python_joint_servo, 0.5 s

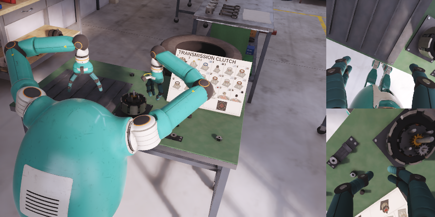R joints 112 58 -67 94 99 -98 10, 521 -134 128, 1 0 -100, 60 80 1, 31, tips 0 -25 146, 12 23 146, -12 24 147. L joints 111 76 -58 124 -67 100 11, 382 180 167, 0 -1 -100, 39 -92 1, 126, tips 0 75 145, 12 -74 146, -12 -74 146. Torso joints 415. Base. Camera -718 -490 945, 80 20 -57, 29 -95 8
right.servo_j([1.949, 1.006, -1.175, 1.646, 1.734, -1.714, 0.171])
right.gripper.move(0.031)
right.move_thumb(0.000, -0.025, 0.146)
right.move_index(0.012, 0.023, 0.146)
right.move_middle(-0.012, 0.024, 0.147)
left.servo_j([1.933, 1.321, -1.005, 2.169, -1.172, 1.742, 0.191])
left.gripper.move(0.126)
left.move_thumb(0.000, 0.075, 0.145)
left.move_index(0.012, -0.074, 0.146)
left.move_middle(-0.012, -0.074, 0.146)
torso.move(0.415)
base.move(0.000, 0.000, 0.000)

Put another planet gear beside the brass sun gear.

right.servo_j([1.770, 1.324, -1.150, 1.844, 1.716, -1.626, 0.127])
right.move_middle(-0.012, 0.023, 0.147)
left.servo_j([1.934, 1.321, -1.005, 2.169, -1.171, 1.743, 0.191])
left.move_thumb(0.000, 0.076, 0.145)
